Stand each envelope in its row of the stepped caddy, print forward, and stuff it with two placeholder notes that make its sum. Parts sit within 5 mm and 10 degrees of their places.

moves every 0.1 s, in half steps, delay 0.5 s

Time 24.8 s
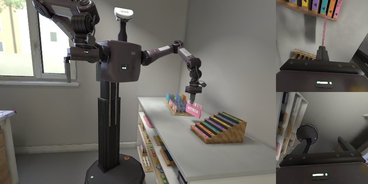C511 R446517390500600500428500430110e385430433 L603563497500600500404500472000e580455557

B528482476
B515490486
hold
hold
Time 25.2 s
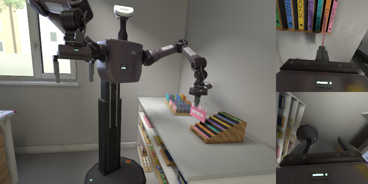C511 R439517375500600500423500437110e382430423 L604563469500600500402500480000e586455530

hold
hold
hold
hold
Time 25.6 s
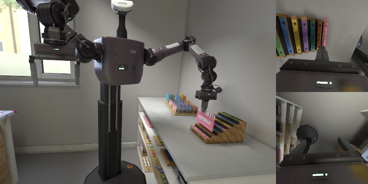C511 R433518365500600501420501441110e378431419 L603563451500600501401500485000e588455516

hold
hold
hold
hold
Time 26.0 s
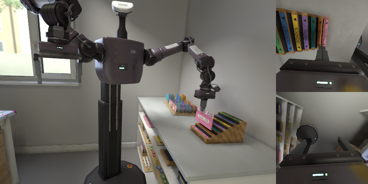C511 R434516368500600500420500441110e379430419 L604563454500600500401500484000e588455516

hold
hold
hold
hold
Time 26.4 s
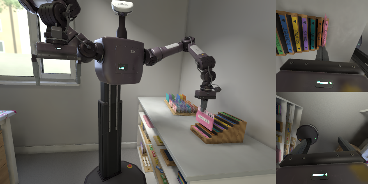C511 R434517368500600500420500441110e379430419 L603563453500600500401500485000e588455516

hold
L498510504
L497520505
L499528506
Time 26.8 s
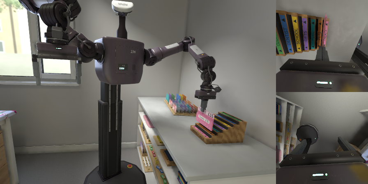C511 R434517367500600500420500441110e379430418 L604563453500600500401500485000e588455516

L499532506
L500534504
L501536503
L501534503
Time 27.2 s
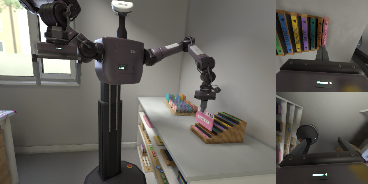C511 R434517367500600500420500441110e379430418 L603565454500600500401500485000e589455515

L501530503
L499524502
L497518501
L497508501
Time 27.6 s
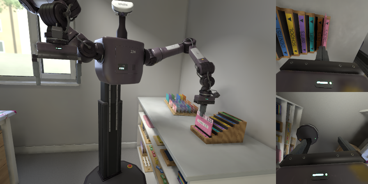C511 R434517367500600500420500441110e379430418 L604573454500600500401500485000e590459513

hold
hold
L499498502500500500520
hold
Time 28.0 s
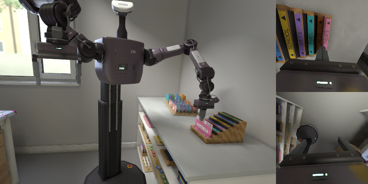C511 R434517367500600500420500441110e379430418 L604579454500600500401500484000e591461510

hold
hold
hold
hold
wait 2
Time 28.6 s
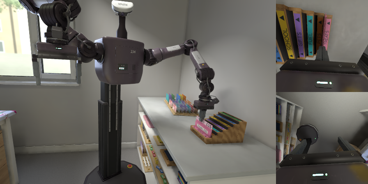C511 R434517367500600500420500441110e379430418 L604580454500600500401500484013e591461510

hold
hold
L499488502
L498474504
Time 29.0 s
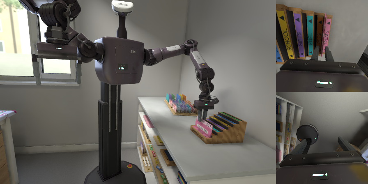C511 R434517367500600500420500441110e379430418 L604580454500600500401500485020e591461510

L499466511
L499466524
L503472555
L506480580
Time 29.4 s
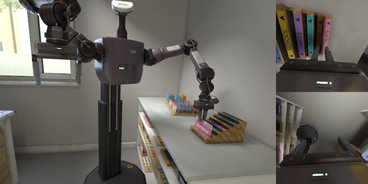C511 R434517367500600500420500441110e379430418 L604579454500600500401500484020e591461510

L505490591500502500500
L506494594500504500500e477554607
L504498580500504500500e475564592
L502500556e479538557
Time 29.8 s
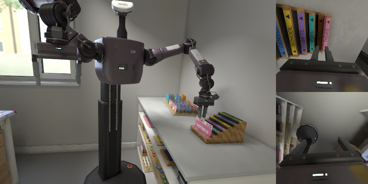C511 R434517367500600500420500441110e379430418 L604573457500600500401500484020e590459515

L501500545501502498500e483492527
L501500545503502499500e484452510
L501498549e482434500
L502500570500502500500e472430507
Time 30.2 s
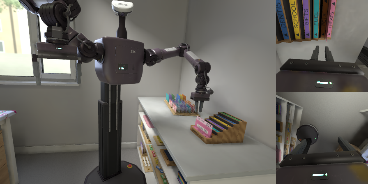C511 R434517368500600500420500440110e379431418 L605571477500600499401500486020e584470543

L504500593500504500500e462426510
L504500606
L503502608500502500500
L504502606500504500500
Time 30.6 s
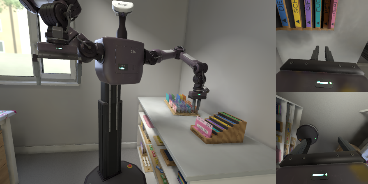C511 R434517367500600500420500441110e379430418 L606571486500600500401500488020e581466546

L504502606500504500500
L506502607
L506502607500502500500
L504502606500504500500
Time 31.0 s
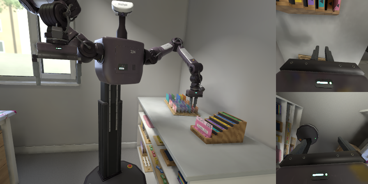C511 R434517367500600500420500441110e379431418 L607571504500600500401500490020e573450548

L505502605500504500500
L505502605500504500500
L503502604
L503502604501502498500
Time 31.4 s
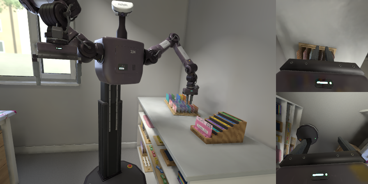C511 R434517367500600500420500441110e379430418 L608572531500600500400500492020e565441550

L505502605501504498500
L505502605500504500500
L505504605500504500500
L504506602500504500500
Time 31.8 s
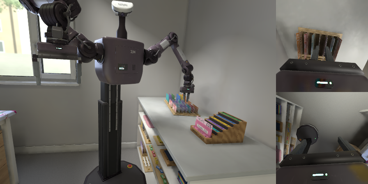C511 R434517367500600500420500441110e379431418 L609573551500600499400500495020e564441551

L504508597500504500500
L502512583
L502514565
L500514542
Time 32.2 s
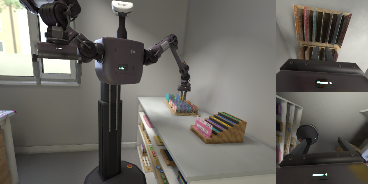C511 R434517367500600500420500441110e379430418 L611574577500600499400500498020e565446554

L499514521
L498508508
L496502503503500499500
hold
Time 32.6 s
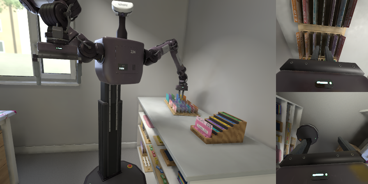C511 R434517368500600500420500441110e379430418 L611576595499600499400499500020e567453557

hold
hold
hold
hold
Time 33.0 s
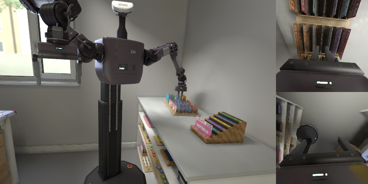C511 R434517368500600500420500441110e379430418 L612579601500600499400500500020e568458559

L496498500
hold
L496498500
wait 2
L500512500
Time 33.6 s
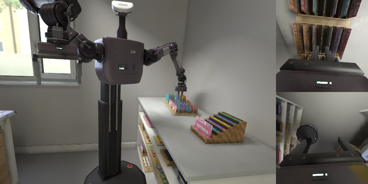C511 R434517368500600500420500441110e379430418 L612579601500600500400500501020e568457559

L502524501
L502526501
L502520501
L498510499
hold
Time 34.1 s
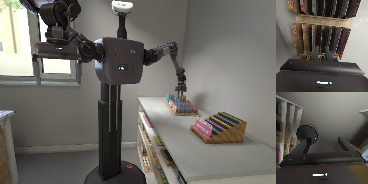C511 R434517367500600500420500441110e379430418 L611579601500600500400500501020e568457559

hold
L497498501498502499480
hold
L498498499500500500500
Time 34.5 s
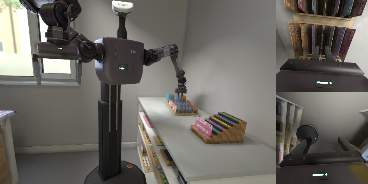C511 R434517368500600500420500441110e379430418 L612585601500600500400500501020e569462559

L498498499
hold
hold
hold
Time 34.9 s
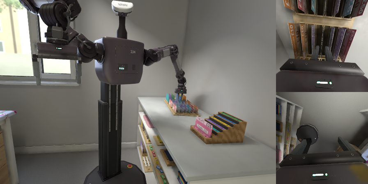C511 R434517367500600500420500441110e379430418 L612585601500600499400500501020e569462560

hold
L497486501
L497468501
L496440494
